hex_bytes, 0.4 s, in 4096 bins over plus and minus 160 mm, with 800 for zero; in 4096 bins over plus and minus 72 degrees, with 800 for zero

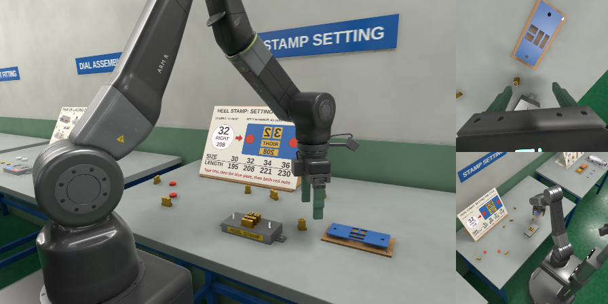R 181 304 659, 0 100 0, 3 0 -100, 84. Base. Camera 392, -1 24 97, 100 5 0

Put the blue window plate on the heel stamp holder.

BBD8A284C8047F9ADF3B5800800800
